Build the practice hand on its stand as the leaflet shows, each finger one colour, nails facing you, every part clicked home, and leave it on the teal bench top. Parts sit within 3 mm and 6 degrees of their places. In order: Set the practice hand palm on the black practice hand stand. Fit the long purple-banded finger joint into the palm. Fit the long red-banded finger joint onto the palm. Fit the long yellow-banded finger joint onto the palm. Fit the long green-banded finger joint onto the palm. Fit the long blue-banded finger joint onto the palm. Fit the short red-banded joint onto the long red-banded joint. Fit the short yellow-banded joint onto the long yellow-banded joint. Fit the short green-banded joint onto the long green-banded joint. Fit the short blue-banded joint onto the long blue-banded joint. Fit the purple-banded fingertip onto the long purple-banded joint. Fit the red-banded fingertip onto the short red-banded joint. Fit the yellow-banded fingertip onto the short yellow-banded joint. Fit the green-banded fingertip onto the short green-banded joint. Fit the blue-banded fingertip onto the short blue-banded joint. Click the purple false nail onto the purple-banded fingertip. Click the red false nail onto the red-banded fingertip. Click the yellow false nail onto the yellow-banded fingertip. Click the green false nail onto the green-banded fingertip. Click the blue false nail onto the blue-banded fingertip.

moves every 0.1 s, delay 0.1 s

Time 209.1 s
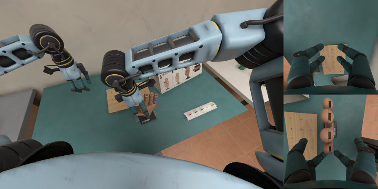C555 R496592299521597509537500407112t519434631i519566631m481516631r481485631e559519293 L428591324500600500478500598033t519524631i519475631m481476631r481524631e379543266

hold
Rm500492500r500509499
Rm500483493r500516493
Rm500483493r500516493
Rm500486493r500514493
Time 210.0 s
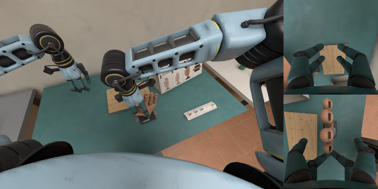C555 R496592299521597509538500407112t519434631i519566631m481507629r481494628e559519293 L428591324500600500478500598033t519524631i519475631m481476631r481524631e379543267

hold
Rm500485492
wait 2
R501502499500502500500
R502504499500504500500
R502506499500504500500
R502507499
R501508499
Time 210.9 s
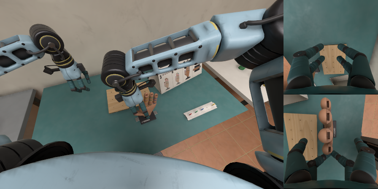C555 R496593299521598508534500406112t519434631i519566631m481507629r481494628e559519294 L428591324500600500478500598033t519524631i519475631m481476631r481524631e379543267

R501508500
R502508500
R502506500r500514493
R502502500
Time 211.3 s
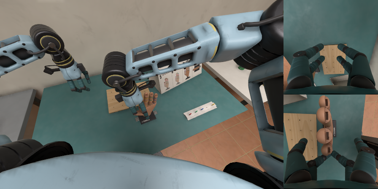C555 R496594299520598507534500406112t519434631i519566631m481508628r481494627e559520294 L428591324500600500478500598033t519524631i519475631m481476631r481524631e378543267

R501498500
R501497499
hold
hold
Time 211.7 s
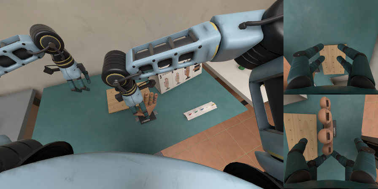C555 R496593299521598507534500406112t519434631i519566631m481508628r481494628e559519294 L428591324500600500478501598033t519524631i519475631m481476631r481524631e379543267

hold
hold
Rm500502499r500496500
Rm500507498r500492499
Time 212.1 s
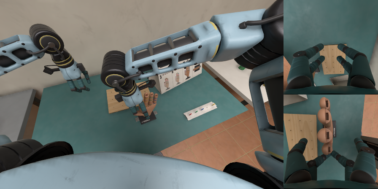C555 R496593299521597508534500406112t519434631i519566631m481507629r481494628e559519294 L428591324500600500478500598033t519524631i519475631m481476631r481524631e379543266

hold
Rm500507498r500492499
Rm500509502r500491502
Rm500506503r500494503
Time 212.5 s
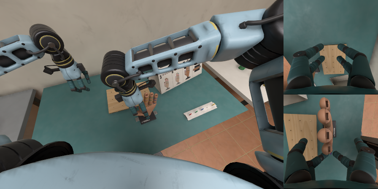C555 R496593299521597508534500406112t519434631i519566631m481514627r481486627e559519294 L428591324500600500478500598033t519524631i519475631m481476631r481524631e379543266

Rm500503503
Rm500501503r500499502
hold
hold
hold
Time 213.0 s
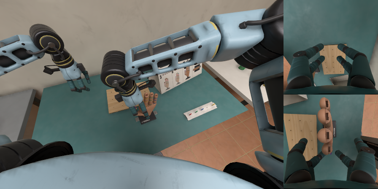C555 R496593299521597508534500406112t519434631i519566631m481520631r481480631e559519294 L428591324500600500478500598033t519524631i519475631m481476631r481524631e379543266

R501488499
R502474499
R506456500
R514446500
R530446502
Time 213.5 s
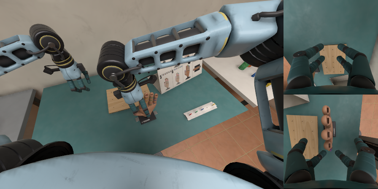C555 R497585299521598508534500406112t519434631i519566631m481519631r481480631e561516292 L428591324500600500478500598033t519524631i519475631m481476631r481524631e379543266

R546453503500499500500
R559470504
R565487504500499499500
R568510505
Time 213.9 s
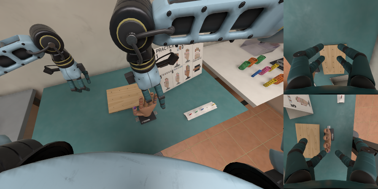C555 R510568300520598508535501406112t519434631i519566631m481519631r481480631e576511287 L428591324500600500478500598033t519524631i519475631m481476631r481524631e379543267

R569528505499499498500
R567543505e556528480
R564551504500499499500e553531476
R561555503500499499500e547533474
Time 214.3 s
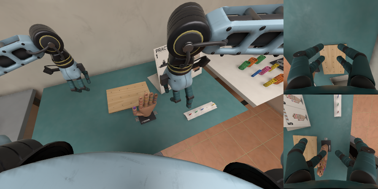C555 R534576303520598508536500407112t519434631i519566631m481519631r481480631e597518281 L428591324500600500478500598033t519524631i519475631m481476631r481524631e378543266

R560556503500498499500e544536471
R560556503e539536468
R560556503
R557555503
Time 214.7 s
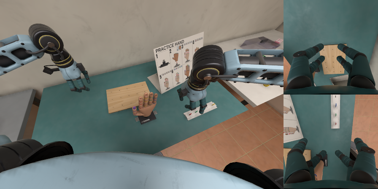C555 R555595305520598508537500407112t519434631i519566631m481519631r481480631e613530271 L428591324500600500478500598033t519524631i519475631m481476631r481524631e378543266

R552554502501499499500
R542550501
R531545500
R518536500
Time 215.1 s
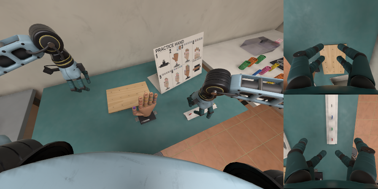C555 R573614307520598508538500408112t519434631i519566631m481519631r481480631e622542259 L428591324500600500478500598033t519524631i519475631m481476631r481524631e378543267

R508527500 L500500499
R502516499
hold
hold
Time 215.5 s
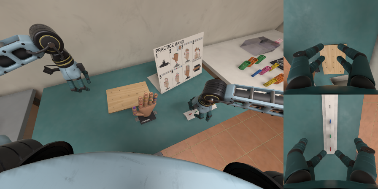C555 R578625307521597509538500408112t519434631i519566631m481519631r481480631e623546258 L428591324500600500478500598033t519524631i519475631m481476631r481524631e378543266

hold
R501500499
hold
R500504499
R500510500e497500506
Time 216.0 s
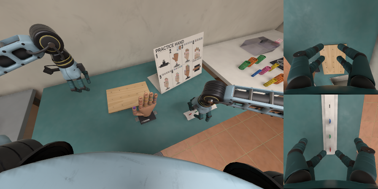C555 R578626307521597509538500408112t519434631i519566631m481519631r481480631e623546258 L428591324500600500478500598033t519524631i519475631m481476631r481524631e378543267

R500514500
R500513500
R500509499
R500505499
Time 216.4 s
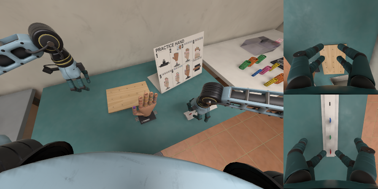C555 R578629307521597509538500408112t519434631i519566631m481519631r481480631e623545260 L428590324500600500478500598033t519524631i519475631m481476631r481524631e378542267

R500502499
hold
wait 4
R499499499
hold
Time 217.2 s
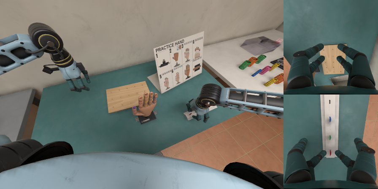C555 R578630307521597509538500408112t519434631i519566631m481519631r481480631e622546260 L428590324500600500478500598033t519524631i519475631m481476631r481524631e378542267

hold
hold
Rm500492500r500507500
Rm500491500r500508501
Rm500491500r500509501
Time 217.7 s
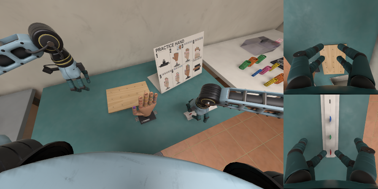C555 R577630307521597509538500408112t519434631i519566631m481516631r481483631e622546260 L428590324500600500478500598033t519524631i519475631m481476631r481524631e378542267

Rm500494500r500507500
Rm500496500
hold
hold
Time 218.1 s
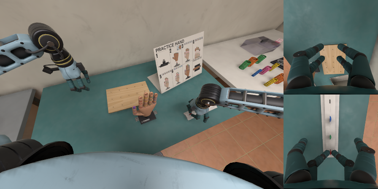C555 R577630307521597509538500408112t519434631i519566631m481509631r481490631e622546260 L428590324500600500478500598033t519524631i519475631m481476631r481524631e378542267

Rm500498499r500503499
Rm500497499r500504499
Rr500505498
Rm500496498r500506498
hold
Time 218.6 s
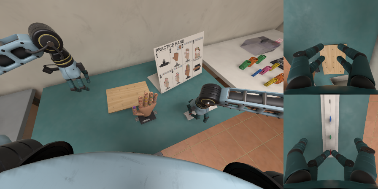C555 R577630307521597509538500408112t519434631i519566631m481509631r481491631e622546260 L428590324500600500478500598033t519524631i519475631m481476631r481524631e378542267

Rm500495498r500506498
Rm500494498
R500498499r500505498
R500496499
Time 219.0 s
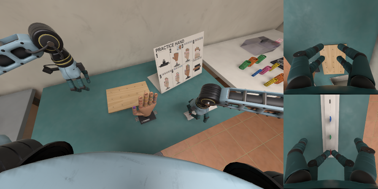C555 R577630307521597509538500408112t519434631i519566631m481509631r481492631e622546260 L428590324500600500478500598033t519524631i519475631m481476631r481524631e378542267

R500494499
R500493499
hold
hold
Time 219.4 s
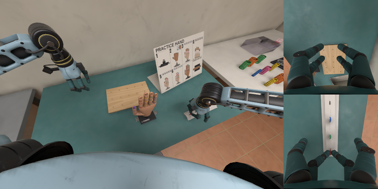C555 R577628307521597509538500408112t519434631i519566631m481508631r481492631e623545260 L428590324500600500478500598033t519524631i519475631m481476631r481524631e378543267

hold
hold
R500488499
R498475499
R488459498
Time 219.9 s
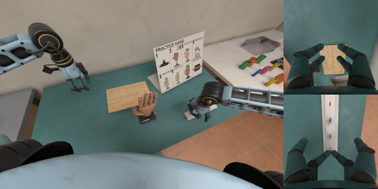C555 R577626307521597509538500408112t519434631i519566631m481508631r481492631e623545259 L428590324500600500478500598033t519524631i519475631m481476631r481524631e378542266

R476448497
R463442496
R454441496
R448442495
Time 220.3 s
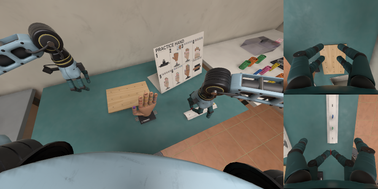C555 R568608306521597510538501408112t519434631i519566631m481508631r481492631e621540261 L428590324500600500478500598033t519524631i519475631m481476631r481524631e378542267

R446443494
R445443494
R445443494e458463532
R444444494e455462528
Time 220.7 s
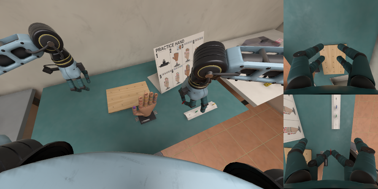C555 R550587305522597510538501408112t519434631i519566631m481508631r481492631e611529272 L428591324500600500478500598033t519524631i519475631m481476631r481524631e378542267

R443446493
R439452493499501501500
R436459493
R434473493
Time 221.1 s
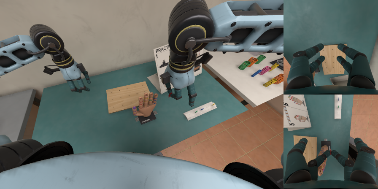C555 R529570303522597509538500407112t519434631i519566631m481508631r481492631e595517281 L428591324500600500478500598033t519524631i519475631m481476631r481524631e378543267

R437488493
R448504493
R461516495
R478522497
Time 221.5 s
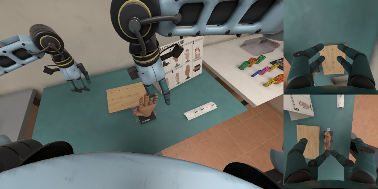C555 R508566300522597508537499407112t519434631i519566631m481508631r481492631e574511287 L428591324500600500478500598033t519524631i519475631m481476631r481524631e379543267

R491521498
R498514498
hold
hold
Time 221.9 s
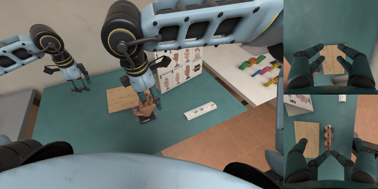C555 R504572300521597508537500407112t519434631i519566631m481508631r481492631e569513290 L428591324500600500478500598033t519524631i519475631m481476631r481524631e378543266

R500500499
hold
R501500500500499500500
R500500503501494500500
R499501506501489500500
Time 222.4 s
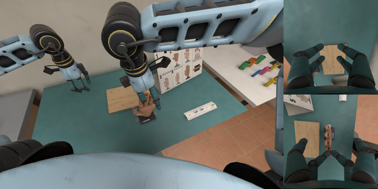C555 R504573300521597509538500408112t519434631i519566631m481508631r481492631e569514290 L428591324500600500478500598033t519524631i519475631m481476631r481524631e379543266

R499501505
R499502503500495500500
R500502501
R501503500e499499499
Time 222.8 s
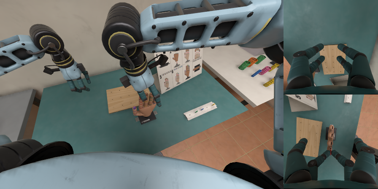C555 R503573302520597511547500412112t519434631i519566631m481508631r481492631e568514290 L428591324500600500478500598033t519524631i519475631m481476631r481524631e378543266

R501503499
R501503499
R501503499
R501503499
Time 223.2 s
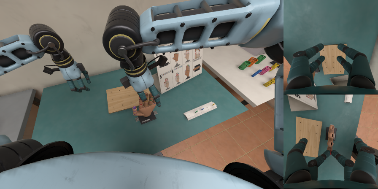C555 R503574302520597511547500412112t519434631i519566631m481508631r481492631e568514290 L428591324500600500478500598033t519524631i519475631m481476631r481524631e379543267

hold
hold
hold
Rm500507500r500492500
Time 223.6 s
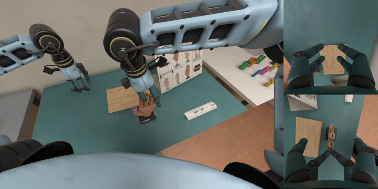C555 R503575302520597511547500412112t519434631i519566631m481508631r481492631e568514290 L428591324500600500478500598033t519524631i519475631m481476631r481524631e378543266

Rm500508499r500493499
Rr500493499
Rm500505500r500494500
Rm500501500r500498500
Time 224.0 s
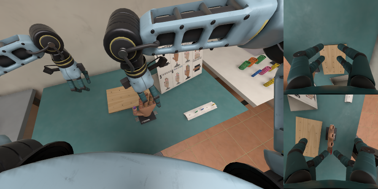C555 R503575302520597511547500412112t519434631i519566631m481515630r481485630e568514290 L428591324500600500478500598033t519524631i519475631m481476631r481524631e379543266

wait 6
R502500498
hold
hold
hold
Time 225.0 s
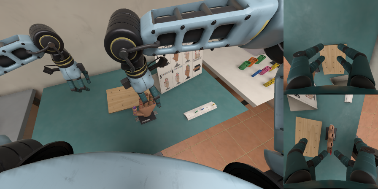C555 R503575302520597511547500412112t519434631i519566631m481516631r481484631e568514290 L428591324500600500478500598033t519524631i519475631m481476631r481524631e378543266

R501499499500506500500
R501498499500511500500
R501498499500510500500
hold
hold
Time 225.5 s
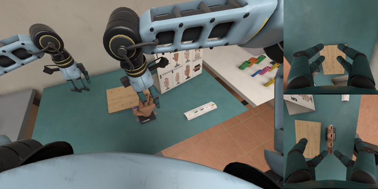C555 R504575302521597509539500408112t519434631i519566631m481516631r481484631e568514290 L428591324500600500478500598033t519524631i519475631m481476631r481524631e379543266

hold
Rm500485494r500515494
Rm500484493r500516493
Rm500484492r500516492
